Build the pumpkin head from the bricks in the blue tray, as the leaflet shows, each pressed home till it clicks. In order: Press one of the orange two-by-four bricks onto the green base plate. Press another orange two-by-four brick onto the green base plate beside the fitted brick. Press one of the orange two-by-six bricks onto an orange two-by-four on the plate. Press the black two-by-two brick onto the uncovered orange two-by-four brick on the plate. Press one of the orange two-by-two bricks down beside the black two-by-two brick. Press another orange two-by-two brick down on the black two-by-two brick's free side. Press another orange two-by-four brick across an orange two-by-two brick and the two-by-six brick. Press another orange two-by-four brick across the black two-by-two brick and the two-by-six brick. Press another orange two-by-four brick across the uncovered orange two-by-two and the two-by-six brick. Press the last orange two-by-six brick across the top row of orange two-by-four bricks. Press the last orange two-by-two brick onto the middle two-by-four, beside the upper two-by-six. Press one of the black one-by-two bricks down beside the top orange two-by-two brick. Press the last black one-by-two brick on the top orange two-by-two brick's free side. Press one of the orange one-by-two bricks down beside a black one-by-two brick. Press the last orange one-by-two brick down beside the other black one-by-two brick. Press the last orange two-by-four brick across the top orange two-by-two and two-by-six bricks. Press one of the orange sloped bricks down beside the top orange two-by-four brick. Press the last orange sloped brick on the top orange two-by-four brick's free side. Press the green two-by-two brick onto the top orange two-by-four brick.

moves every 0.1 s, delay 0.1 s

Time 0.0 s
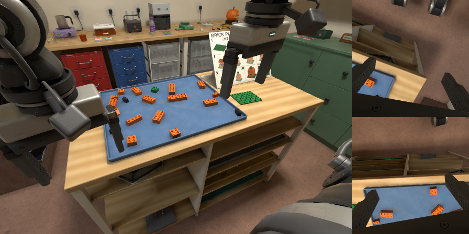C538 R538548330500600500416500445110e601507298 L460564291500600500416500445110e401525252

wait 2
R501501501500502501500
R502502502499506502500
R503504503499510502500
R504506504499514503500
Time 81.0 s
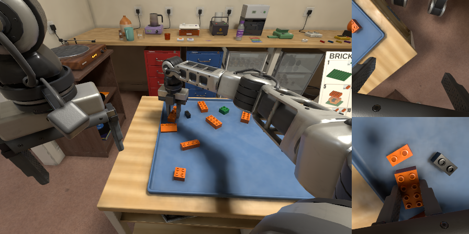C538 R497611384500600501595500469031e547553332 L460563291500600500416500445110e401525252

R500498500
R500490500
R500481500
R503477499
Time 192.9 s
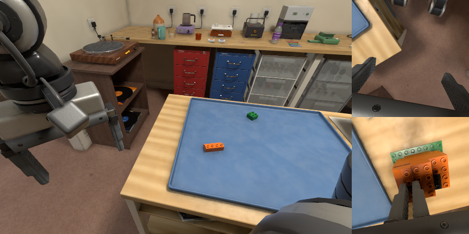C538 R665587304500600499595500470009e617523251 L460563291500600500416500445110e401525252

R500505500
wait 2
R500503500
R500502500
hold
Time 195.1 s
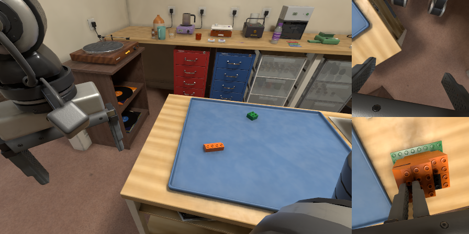C538 R664588304500600499595500470009e617523251 L460563291500600500416500445110e401525252

hold
R501501500500500500510
R501501500500500500509
hold
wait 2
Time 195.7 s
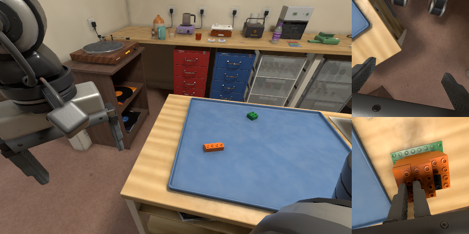C538 R665588304499600499595500470018e617523252 L460563291500600500416500445110e401525252

R500500500
R499498500
R497493501
R494491502501500500500
R490493503
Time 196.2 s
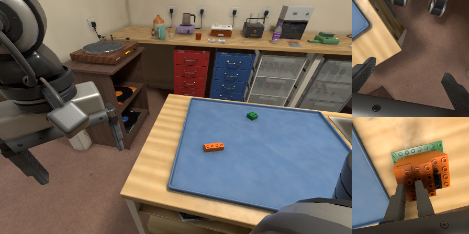C538 R664586304500600499595500470018e617522251 L460563291500600500416500445110e401525252

R491496503501500499500
R495498501
hold
hold
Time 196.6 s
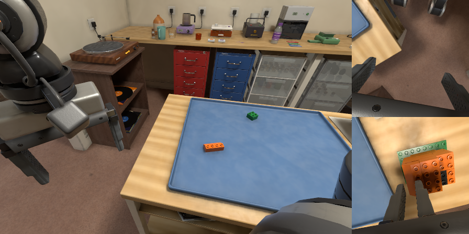C538 R661584305501600500595499470018e617520249 L460563291500600500416500445110e401525252

hold
hold
R500500501500500501483
R500501502
R500508501
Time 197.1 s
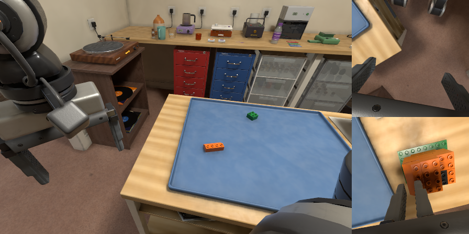C538 R661584306500600500595500470000e617521249 L460563291500600500416500445110e401525252

R500515500
R499518500
R498518499
R498520499
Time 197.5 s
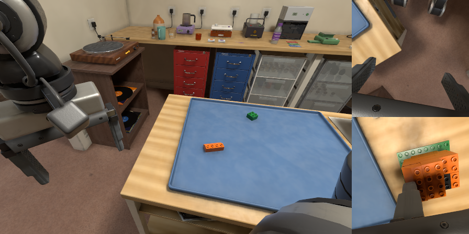C538 R661589306500600501595500470000e617522250 L460563291500600500416500445110e402525253

R497522498
hold
R498520498
R499508499
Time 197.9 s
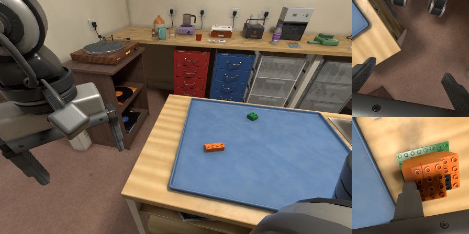C538 R662589306503600502595498470000e618522249 L460564291500600500416501445110e402525253

R500496500
R500493501
R500494500500500501500
Re501503500
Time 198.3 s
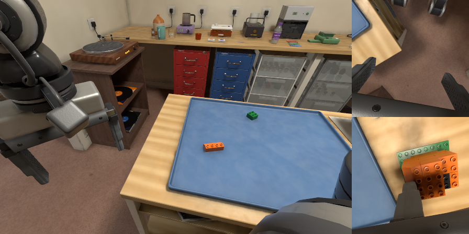C538 R661587306500600500595500470000e617521250 L460563291500600500416500445110e401525252

hold
hold
R495494501500500500540
R488489503500499500540
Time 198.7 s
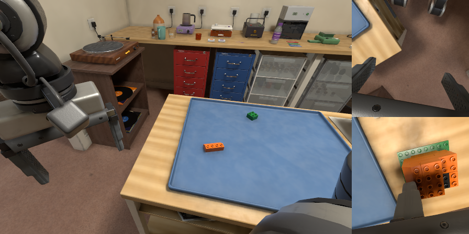C538 R661587306500600500595500470000e617522249 L460563291500600500416500445110e401525252

R473490507500497500540
R458496512500496500540
R450502514500495500533
R448506515500495500500e498495496
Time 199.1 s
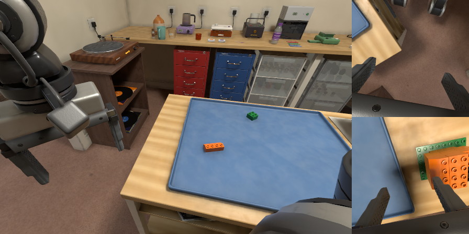C538 R647584310500600500597500475076e615518246 L460563291500600500416500445110e401525252

R447507515500495501500e500499501
R446507515500494501500e500498504
R447507515500494500500e501498509
R447507515500495501500
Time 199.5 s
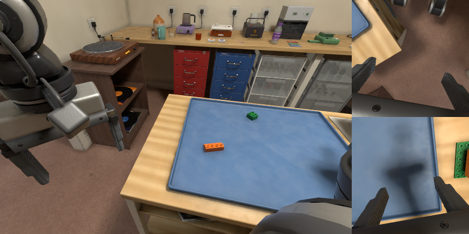C538 R623587316500600500599500483076e615516246 L460563291500600500416500445110e401525252

R447508515500495501500
R447508515500495500500
R447507515500495500500
R447507515500494501500e503508531
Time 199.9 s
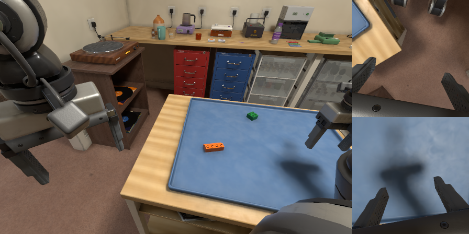C538 R600590323500600500600500491076e616515254 L460563291500600500416500445110e401525252

R447507514500494501500e502512535
R447507515500495500500
R447507515500495500500
R447507515500495501500
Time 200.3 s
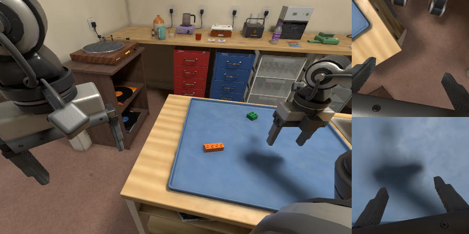C538 R576593329500600500600500499076e616519270 L460563291500600500416500445110e401525252

R447507515500495501500
R448508515500495500500
R447508515500495500500
R448508514501495500500
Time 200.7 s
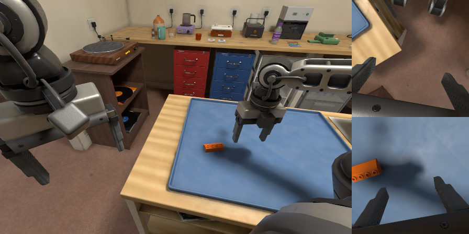C538 R553596336500600499600500507076e611528291 L460563291500600500416500445110e401525252

R453510513501495500500
R460512511500496501500
R475514507500497501500
R490513503
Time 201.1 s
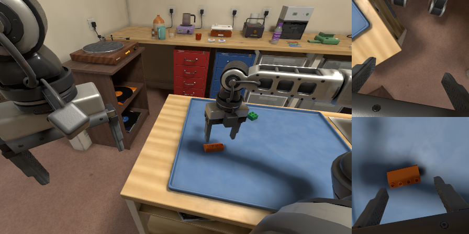C538 R534601341500600500599500513076e600541309 L460563291500600500416500445110e401525252

R497508500
R500503500
hold
hold
R499504500
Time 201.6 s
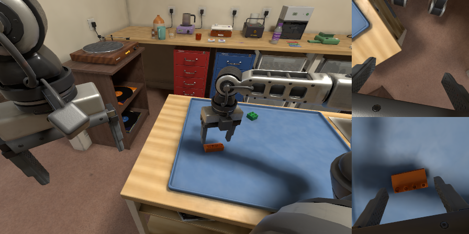C538 R533604342500600500599500514076e598543311 L460563291500600500416500445110e401525252

R499508499500501500500
R499512499
R499514500
R499513500
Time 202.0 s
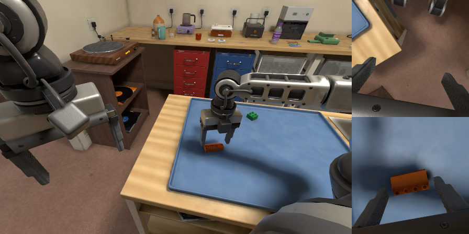C538 R532607341500600500599500513076e598543311 L460563291500600500416500445110e401525252

R500510500
hold
R500501500
hold
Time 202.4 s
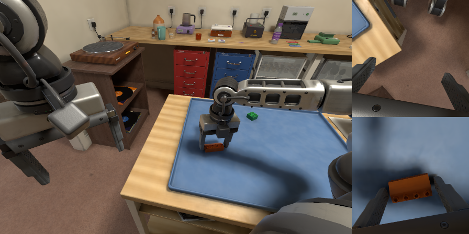C538 R532611341500600500599500513076e597545312 L460563291500600500416500445110e401525252

hold
R500500500500500500460
R500500500500500500460
R500500500500500500460
R500500500500500500490
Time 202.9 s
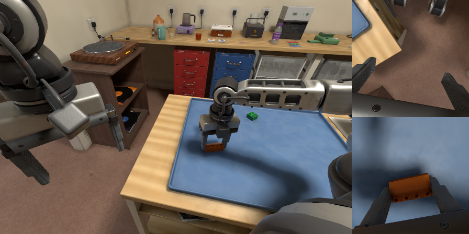C538 R532611341500600500599500513063e597545311 L460563291500600500416500445110e401525252

R500495500500500500490
R500487500500500500490
R506482498500502500500
R516480495500506499500
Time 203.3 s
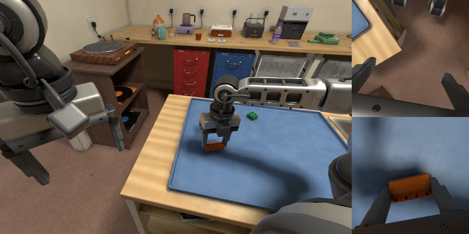C538 R532609341500600500599500513063e597544311 L460563291500600500416500445110e401525252

R530481492500512500500
R543485488500517500500
R552488485500520500500e529469455
R555490484499522500500
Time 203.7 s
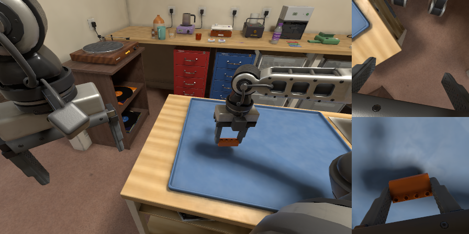C538 R545601338500600500600500497063e606535301 L460563291500600500416500445110e401525252

R555491485500522500500
R555491484500522499500
R555491484500522499500
R555491485500521500500
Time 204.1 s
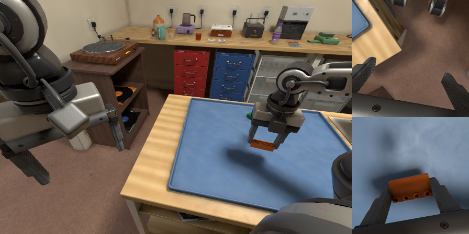C538 R569597331500600500593500464063e615522279 L460563291500600500416500445110e401525252

R555491485500521500500e501486457
R555491485499522500500e500491461
R555491485499522499500e498492466
R555491484500521499500e496493471
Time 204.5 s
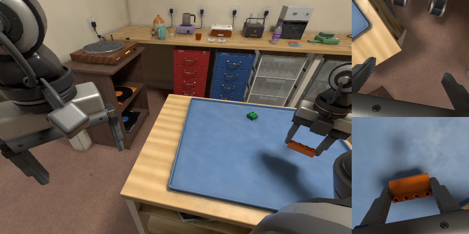C538 R593593324500600500576500435063e616515260 L460563291500600500416500445110e401525252

R554491484500521500500e496495475
R554491485500522500500e497498480
R555491485500522499500
R555491484500521499500
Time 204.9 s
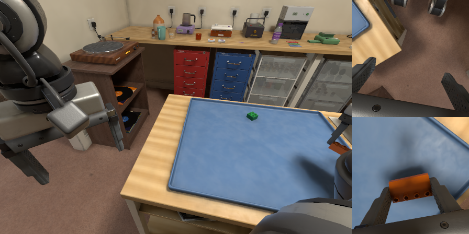C538 R617589317500600500551500414063e614513248 L460563291500600500416500445110e401525252

R555491485500521499500
R555491485500522500500
R554491485500522500500e503506504
R554491485500521499500e504508508
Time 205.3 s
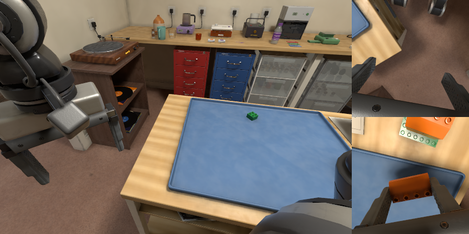C538 R641585310500600500520500402063e614512246 L460563291500600500416500445110e401525252

R555492485499521499500e504508514
R555492484499522499500
R550495486500520499500
R541499489500516499500
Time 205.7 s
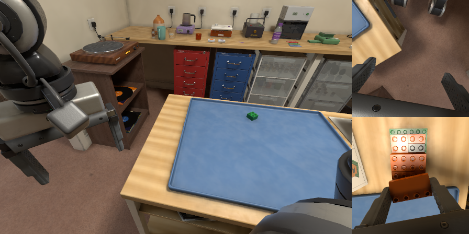C538 R665581303500600500487500401063e616516252 L460563291500600500416500445110e401525252

R528504493500511499500
R514509497
R504510500500501500500
R501505500
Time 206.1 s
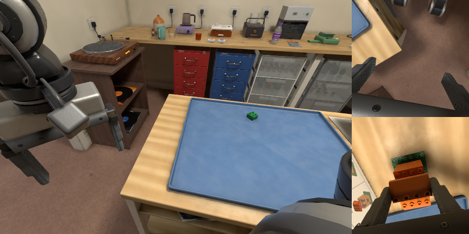C538 R678582300500600500470500405063e617522260 L460563291500600500416500445110e401525252

hold
hold
R500505501
R500510502500500501500
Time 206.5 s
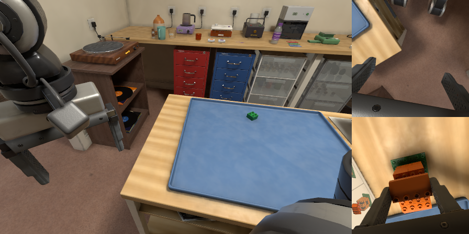C538 R678583300500600500470500405063e618523261 L460563291500600500416500445110e401525252

R499513501
R499512500
R499510500
R499507500
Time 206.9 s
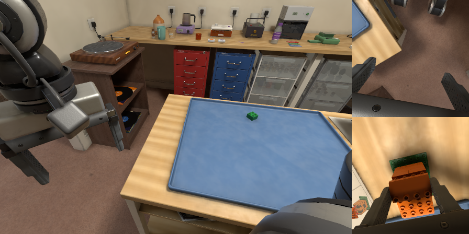C538 R678588300499600500470500405063e618525261 L460563291500600500416500445110e401525252

R500505500
R500504500
R499507501
R498511501
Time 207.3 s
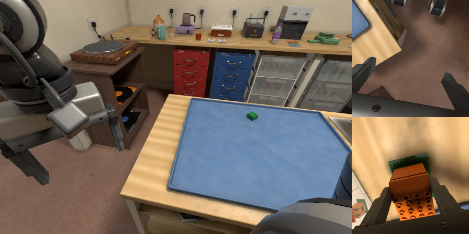C538 R678591300499600500470500405063e618526261 L460563291500600500416500445110e401525252

R498515501
R497517501
R497516501
R497515501500499502500
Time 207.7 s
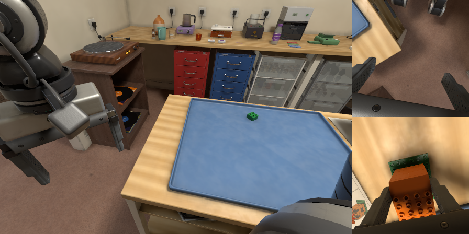C538 R679592301501600501470501405063e619527261 L460564291500600500416500445110e402525253

R498509501
R499502501
R499501500
R499501500
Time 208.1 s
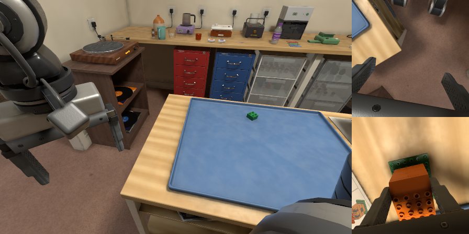C538 R678592300500600501470501405063e618526261 L460563291500600500416500445110e401525252

hold
hold
R499501500500500501510
R499501500500500501509
hold
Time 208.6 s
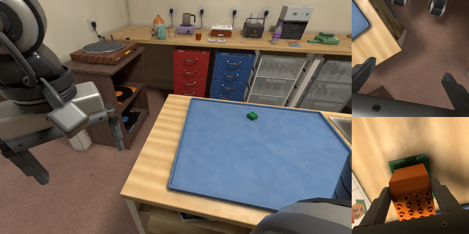C538 R678592300500600501471501404072e618526261 L460563291500600500416500445110e401525252

hold
R500494500
R501486500
R498481502
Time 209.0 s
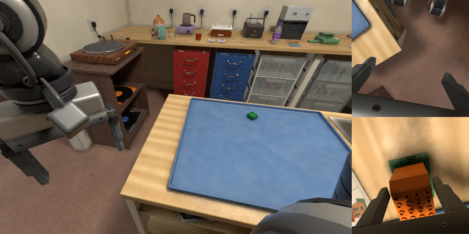C538 R678590300499600501471500404072e618526261 L460563291500600500416500445110e401525252

R493482506500499500500
R483487514500496500500e499490494
R472494525500493500500
R464500532500491500500
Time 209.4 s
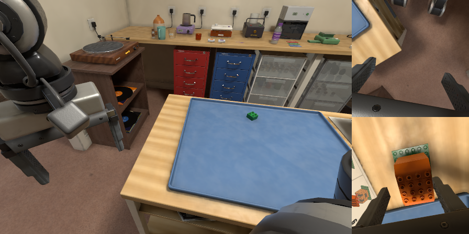C538 R672584305499600501475500403072e617522260 L460563291500600500416500445110e401525252

R461504534500491500500
R460506534500491501500
R460507534500491501500e500500509
R460508535500491500500
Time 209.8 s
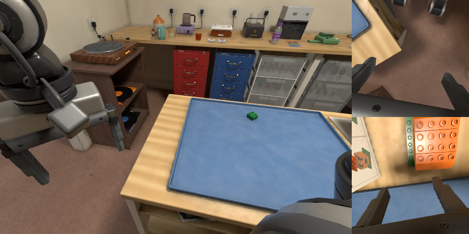C538 R655585320499600500488500401072e616517260 L460563291500600500416500445110e401525252

R461507535501491500500
R461507535500490500500
R460507534500490501500
R460508534500491501500e498507522
